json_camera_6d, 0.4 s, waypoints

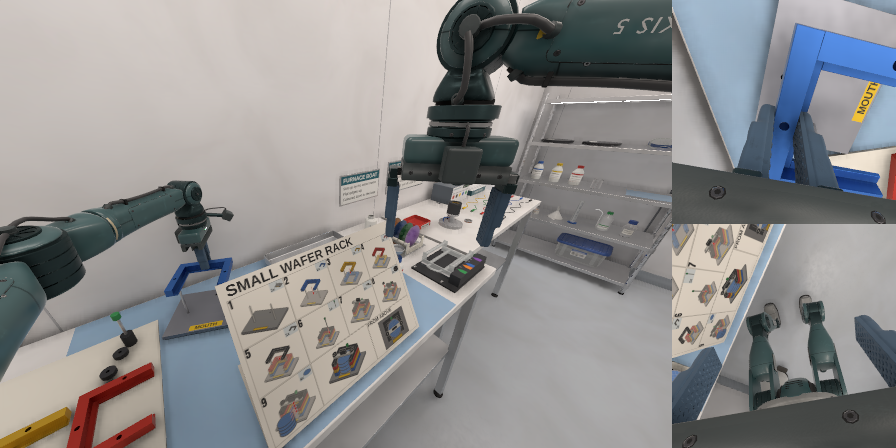R 136 10 306, 0 90 44, 98 9 -19, 110. L -376 111 647, 0 90 43, 25 42 -87, 17. Base. Camera 518, 0 -90 -44
{"right": {"position": [0.136, 0.010, 0.306], "rotation": [0.212, -0.426, 0.880, 0.977, 0.093, -0.191], "gripper": 0.110}, "left": {"position": [-0.376, 0.111, 0.647], "rotation": [0.968, -0.110, 0.225, 0.250, 0.420, -0.872], "gripper": 0.017}, "base": [0.000, 0.000, 0.000]}

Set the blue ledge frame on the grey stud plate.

{"right": {"position": [0.136, 0.010, 0.305], "rotation": [0.212, -0.426, 0.879, 0.977, 0.093, -0.190], "gripper": 0.110}, "left": {"position": [-0.376, 0.120, 0.651], "rotation": [0.968, -0.112, 0.226, 0.252, 0.419, -0.873], "gripper": 0.000}, "base": [0.000, 0.000, 0.000]}
